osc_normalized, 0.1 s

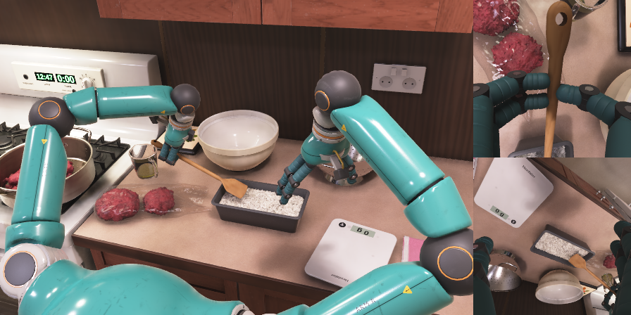R 362 -257 291, 21 14 -97, -57 82 0, 126, tips 0 -75 146, 12 74 147, -12 74 147. L 574 181 163, 25 39 -89, 97 -11 22, 5, tips 0 12 128, 12 -9 130, -12 -10 130. Camera -362 -377 836, 78 31 -54, 33 -94 -6

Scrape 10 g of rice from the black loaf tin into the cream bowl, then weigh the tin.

[0.000, 0.000, 0.000, 0.000, 0.000, 0.000, -1.00, 0.000, 0.000, 0.000, 0.000, 0.000, 0.000, 0.000, 0.000, 0.000, -0.007, -0.041, -0.035, -0.011, 0.016, 0.014, 1.00, 0.000, 0.000, 0.000, 0.000, 0.000, 0.000, 0.000, 0.000, 0.000]
